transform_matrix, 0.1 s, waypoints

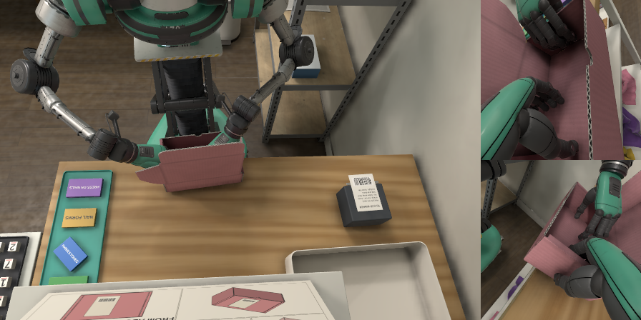R 392 -95 812, 0 3 -100, -4 100 3, 3, tips 16 51 122, 21 69 124, 4 70 124, -12 70 121, -27 79 109. L 404 86 800, 15 4 -99, -49 87 -4, 62, tips 14 -8 125, 20 -83 126, 4 -86 125, -12 -86 121, -28 -88 110. Base. Camera 818 49 1696, -42 11 -90, 15 99 5
right matrix: -0.999 -0.043 -0.001 0.392 -0.043 0.999 0.030 -0.095 0.000 0.030 -1.000 0.812; gripper: 0.003; thumb: 0.016 0.051 0.122; index: 0.021 0.069 0.124; middle: 0.004 0.070 0.124; ring: -0.012 0.070 0.121; little: -0.027 0.079 0.109
left matrix: -0.856 -0.494 0.151 0.404 -0.494 0.869 0.044 0.086 -0.153 -0.037 -0.987 0.800; gripper: 0.062; thumb: 0.014 -0.008 0.125; index: 0.020 -0.083 0.126; middle: 0.004 -0.086 0.125; ring: -0.012 -0.086 0.121; little: -0.028 -0.088 0.110
base: 0.000 0.000 0.000

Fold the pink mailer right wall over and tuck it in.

right matrix: -0.999 -0.044 0.006 0.393 -0.043 0.998 0.051 -0.090 -0.008 0.050 -0.999 0.817; gripper: 0.000; thumb: 0.017 0.066 0.114; index: 0.021 0.062 0.122; middle: 0.004 0.067 0.123; ring: -0.013 0.068 0.121; little: -0.028 0.078 0.109
left matrix: -0.860 -0.493 0.131 0.402 -0.490 0.870 0.062 0.086 -0.144 -0.011 -0.989 0.787; gripper: 0.063; thumb: 0.017 -0.011 0.125; index: 0.023 -0.094 0.125
